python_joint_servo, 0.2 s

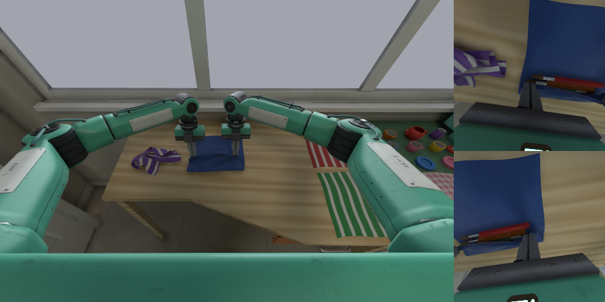R joints 70 14 -84 71 85 -95 56, 596 -37 791, -31 -2 -95, 1 -100 1, 2. L joints 69 28 -85 79 87 -93 51, 592 142 788, -31 -1 -95, 0 -100 1, 2. Torso joints 612. Base. Head 0 52. Camera 132 1 1395, 61 0 -79, 0 -100 0
right.servo_j([1.215, 0.251, -1.470, 1.240, 1.492, -1.653, 0.974])
right.gripper.move(0.002)
left.servo_j([1.213, 0.485, -1.483, 1.383, 1.521, -1.620, 0.894])
left.gripper.move(0.002)
torso.move(0.612)
base.move(0.000, 0.000, 0.000)
head.move(-0.002, 0.907)

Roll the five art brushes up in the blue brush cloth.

right.servo_j([1.215, 0.249, -1.470, 1.237, 1.491, -1.653, 0.973])
right.gripper.move(0.000)
left.servo_j([1.213, 0.483, -1.483, 1.378, 1.524, -1.622, 0.891])
left.gripper.move(0.006)
